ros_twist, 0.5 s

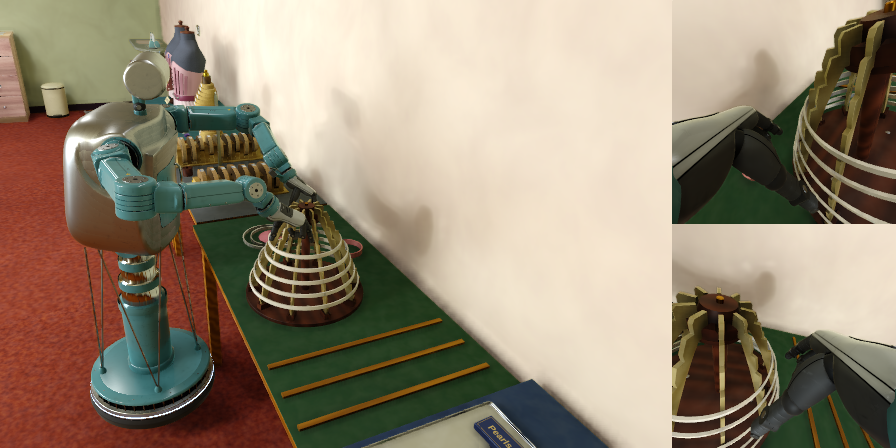R 574 -290 266, 0 32 -95, 100 -2 -1, 70, tips 15 -12 123, 16 102 125, 6 43 74. L 596 8 199, 0 -34 -94, -100 1 0, 70, tips 17 12 123, 16 -103 125, 6 -43 75. Base. Camera 658 -1591 950, 3 90 -44, 100 -1 4

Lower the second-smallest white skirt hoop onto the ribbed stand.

right_twist: {linear: {x: -0.109, y: 0.140, z: 0.119}, angular: {x: -0.05, y: 0.00, z: 0.00}}
right_gripper: {position: 0.072}
right_thumb: {thumb_x: 0.000, thumb_y: 0.000, thumb_z: 0.000}
right_index: {index_x: -0.002, index_y: 0.002, index_z: 0.000}
right_middle: {middle_x: 0.000, middle_y: 0.000, middle_z: 0.000}
left_twist: {linear: {x: -0.058, y: 0.121, z: -0.049}, angular: {x: 0.00, y: 0.00, z: 0.00}}
left_gripper: {position: 0.070}
left_thumb: {thumb_x: 0.000, thumb_y: 0.000, thumb_z: 0.000}
left_index: {index_x: 0.000, index_y: 0.000, index_z: 0.000}
left_middle: {middle_x: 0.000, middle_y: 0.000, middle_z: 0.000}
cmd_vel: {linear: {x: 0.000, y: 0.000}, angular: {z: 0.000}}
